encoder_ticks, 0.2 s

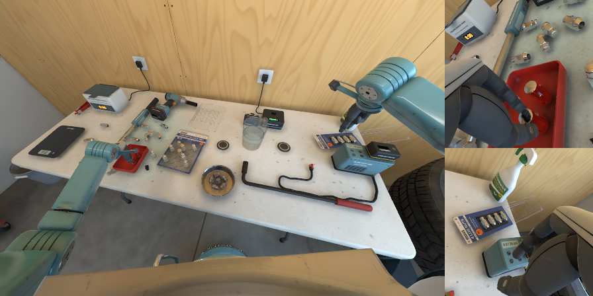R joints 56 64 -41 108 39 -109 89, 479 -461 280, 0 0 -100, 41 -91 0, 17, tips 15 24 125, 15 69 126, 6 43 74. L joints 26 29 -12 79 10 -61 35, 563 406 51, 3 1 -100, -90 -43 -3, 8, tips 16 -30 124, 16 -61 126, 7 -45 63. Torso joints 328. Base. Head -4 52. Camera 136 -5 637, 61 -4 -79, -7 -100 0
2683,2781,1576,3282,2491,812,3066,17,15,24,125,15,69,126,6,43,74,2346,2377,1911,2946,2161,1350,2447,8,16,-30,124,16,-61,126,7,-45,63,328,0,0,2048,2003,2639

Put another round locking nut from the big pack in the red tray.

2683,2781,1576,3282,2490,812,3066,17,15,24,125,15,69,126,6,43,74,2346,2376,1910,2942,2160,1355,2448,10,16,-28,124,16,-62,126,7,-44,63,328,0,0,2048,2003,2639
